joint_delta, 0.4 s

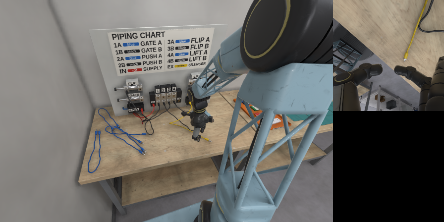R joints 29 10 16 129 -18 45 47, 483 -157 121, -9 -16 -98, 69 -72 5, 26, tips 0 -26 158, 30 122 159, 0 23 160, -30 125 157. Torso joints 468. Base. Head -16 40. Camera 21 180 749, 74 -21 -64, -28 -96 0

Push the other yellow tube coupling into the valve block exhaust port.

R542537459459490493439499t500499499i500503497m500500500r500500500 B500500500
